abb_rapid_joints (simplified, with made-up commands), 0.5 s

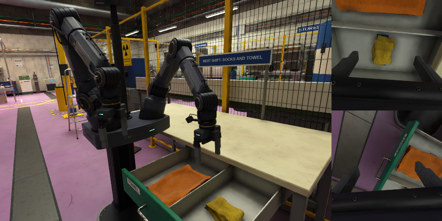R joints -28 15 -27 122 -18 47 -17, 361 -220 1002, 0 0 -100, -51 86 0, 110. L joints -24 58 -17 81 -9 44 21, 555 79 892, 7 0 -100, -1 100 0, 110. Torso joints 567. Base. Camera 964 -446 1249, -77 59 -24, 62 78 -5
T_ROB_R: MoveAbsJ [-27.8,14.9,-27.3,121.6,-18.1,46.8,-17.1], v10, fine, tool0;
T_ROB_R: g_MoveTo 110.0;
T_ROB_L: MoveAbsJ [-24.0,57.8,-17.0,81.2,-8.9,43.8,21.0], v10, fine, tool0;
T_ROB_L: g_MoveTo 110.0;
Set_torso [567.2];
Set_base [0.0,0.0,0.0];

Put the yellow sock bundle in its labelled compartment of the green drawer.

T_ROB_R: MoveAbsJ [-27.8,15.0,-27.3,121.6,-18.1,46.8,-17.1], v10, fine, tool0;
T_ROB_L: MoveAbsJ [-32.4,38.2,-19.5,104.0,-10.6,45.1,24.8], v300, fine, tool0;
